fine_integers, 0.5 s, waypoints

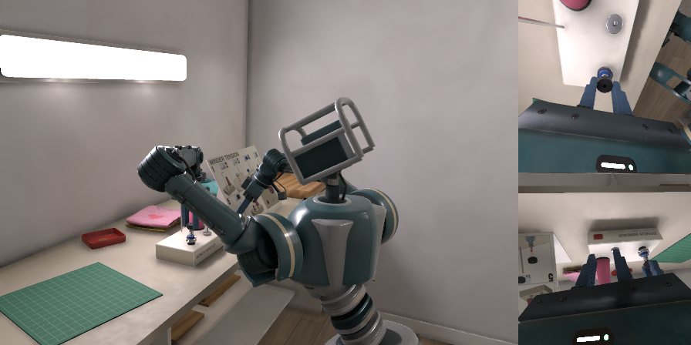R 367 44 133, 42 33 -85, -62 78 0, 31. L 400 210 119, 0 0 -100, -94 -34 0, 26. Base. Camera -648 864 553, 73 -65 -21, -66 -75 3
36722,4385,13318,-8583,24577,2409,3058,39992,21033,11883,-25654,18079,16,2642,0,0,0

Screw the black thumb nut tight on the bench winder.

36734,4380,13321,-8582,24574,2410,3058,40007,21042,11780,-19450,24634,22,2051,-2,2,1
